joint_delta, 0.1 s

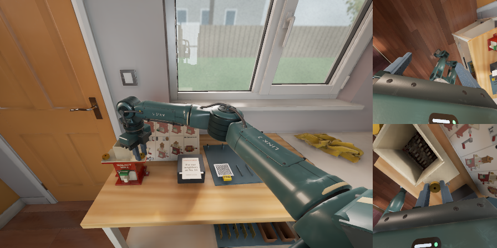R joints 93 6 -89 63 -89 92 14, 543 0 146, 2 0 -100, 68 -73 1, 25. L joints 22 131 0 92 132 -110 32, 268 469 426, 0 0 -100, 50 -87 0, 110. Torso joints 345. Base. Head -21 29. Camera 115 -33 501, 82 -32 -48, -36 -93 0

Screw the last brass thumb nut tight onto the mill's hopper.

R500505498509501498803492 L501501500501500500501500 B500500500
